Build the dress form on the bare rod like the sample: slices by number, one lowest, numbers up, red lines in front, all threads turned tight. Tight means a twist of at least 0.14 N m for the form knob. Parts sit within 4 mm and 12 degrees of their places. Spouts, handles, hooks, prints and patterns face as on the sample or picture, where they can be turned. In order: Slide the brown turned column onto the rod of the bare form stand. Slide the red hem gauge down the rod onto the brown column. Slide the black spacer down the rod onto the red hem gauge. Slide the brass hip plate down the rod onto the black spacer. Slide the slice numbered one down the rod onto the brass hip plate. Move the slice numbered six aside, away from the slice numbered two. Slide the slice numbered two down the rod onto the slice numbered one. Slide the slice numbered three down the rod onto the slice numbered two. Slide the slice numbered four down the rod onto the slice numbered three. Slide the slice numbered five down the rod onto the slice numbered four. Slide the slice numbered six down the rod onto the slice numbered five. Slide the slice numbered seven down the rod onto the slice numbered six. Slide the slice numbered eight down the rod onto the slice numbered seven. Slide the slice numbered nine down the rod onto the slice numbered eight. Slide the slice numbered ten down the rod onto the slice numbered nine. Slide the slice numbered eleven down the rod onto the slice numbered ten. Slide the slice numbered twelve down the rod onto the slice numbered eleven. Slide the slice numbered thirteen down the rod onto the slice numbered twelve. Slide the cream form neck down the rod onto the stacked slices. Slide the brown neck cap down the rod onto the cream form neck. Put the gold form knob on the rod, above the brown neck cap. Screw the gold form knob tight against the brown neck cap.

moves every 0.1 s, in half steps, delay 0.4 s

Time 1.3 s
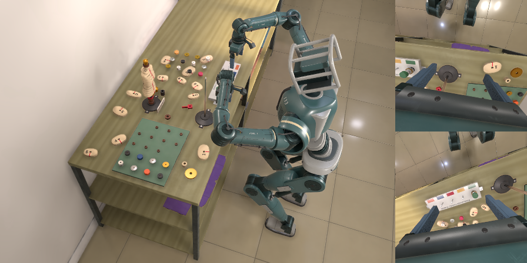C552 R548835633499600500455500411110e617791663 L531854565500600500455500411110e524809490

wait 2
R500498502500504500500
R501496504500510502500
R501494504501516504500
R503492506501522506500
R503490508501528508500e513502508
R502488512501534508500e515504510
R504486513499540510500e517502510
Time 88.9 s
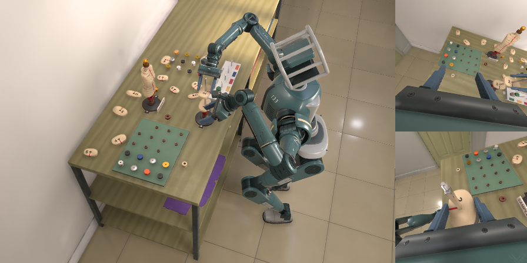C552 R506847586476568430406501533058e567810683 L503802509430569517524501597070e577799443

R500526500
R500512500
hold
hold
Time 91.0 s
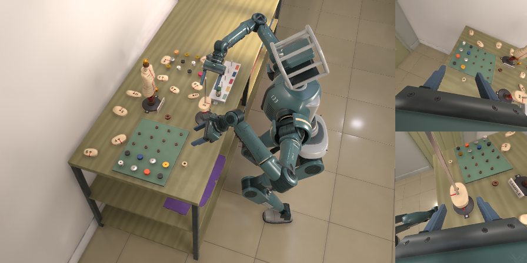C552 R511850603467567434411500545071e582816693 L492819491428569508512500599070e579812437

R501432542500538500500 L470564438500480502500
R501434542500536500500 L473556444500480502500e506510497
R501432542500536500500 L476546453498484500500
R501434542500538500500e511468491 L487524474498490500500
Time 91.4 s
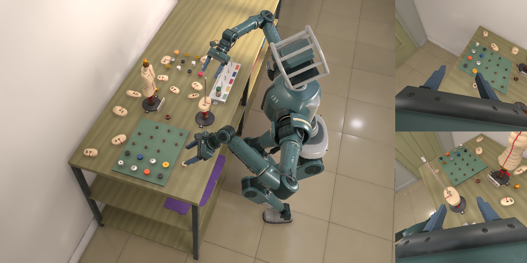C552 R512837613450568446427500568071e591813695 L485834477428569500500500600070e582820434

R501434540500538498500 L495510491
R501434540500538500500 L500500500
R501436540500536500500
R503436541502536500500
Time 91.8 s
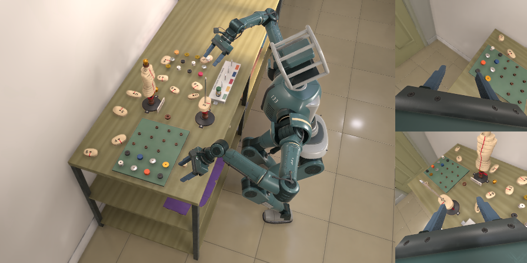C552 R512822622437568462448500585071e595810695 L479846465428569490487501599070e583823434

R503442539502534500500e492472485
R503464523500522500500e491486491
hold
R500500502500502500500
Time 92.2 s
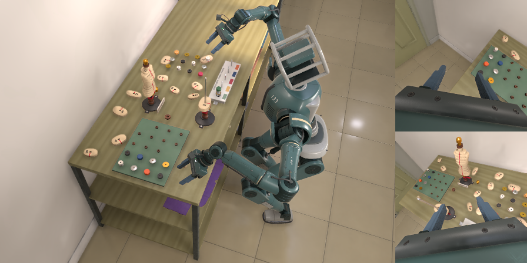C552 R512808631429568480474501596071e596803693 L478847464429569488485501599070e582823434

hold
hold
B500503493
B500508479
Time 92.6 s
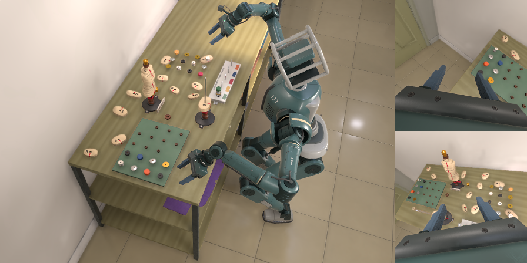C552 R513800636427568492490501599071e595799691 L478847464429569488485501599070e582823434

B500515464
B501520451
B501524440
B502527432
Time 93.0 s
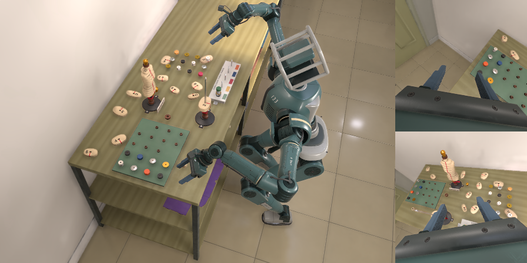C552 R514800637427568494492500600071e596799691 L477847465428569489486501599070e582823434

B502529427
B502530426
R498500500 B502529428
B502527433
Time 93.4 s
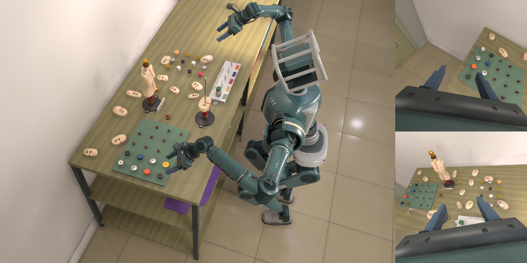C552 R525800644427568505507500600071e612799685 L462847479428569500501501600070e563823432

B501524441
B501519452
B501514465
B500508479
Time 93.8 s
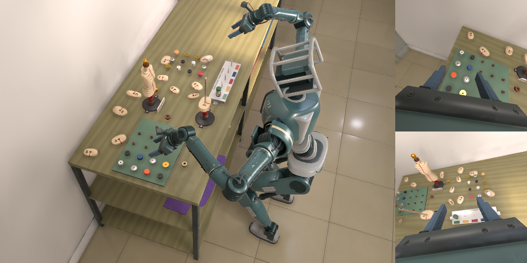C552 R541800649429568520528500596071e636799671 L445847502429569516523501597070e533823435

B499503490
B498503489
B495508477
B493514461
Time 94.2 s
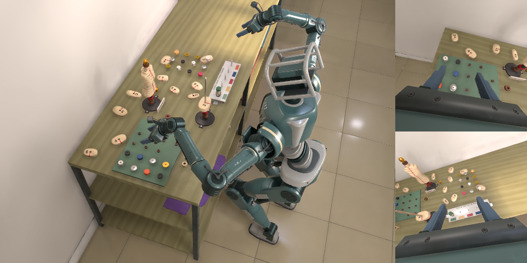C552 R552800651433568530541500591071e650799659 L437847518432569525536501593070e514823440

B490519448
B489522438
B487525431
B487526426
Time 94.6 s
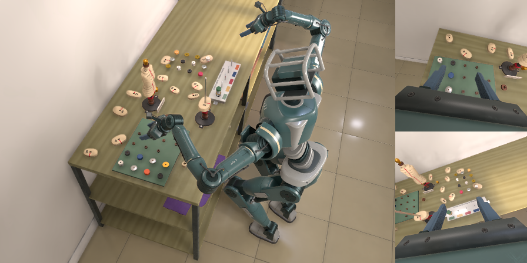C552 R558800652434568533545500589071e655799654 L436847524434569528540501591070e509823442

B487527426
B487525429
B488523434
B490520442
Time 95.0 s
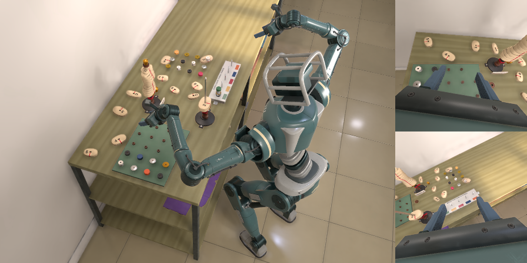C552 R579800648442568545561500579071e674799634 L435847546440569540557501582070e492823451

B492516453
B494512467
B496506481
hold
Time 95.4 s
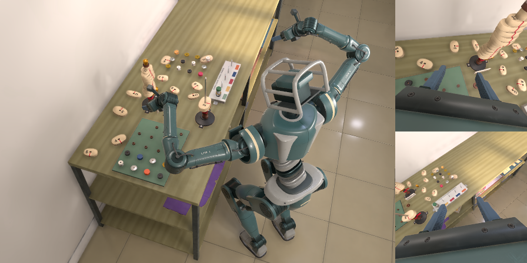C552 R600800640452568556576500565071e691799606 L439847570450569552573501569070e475823466

hold
hold
hold
hold
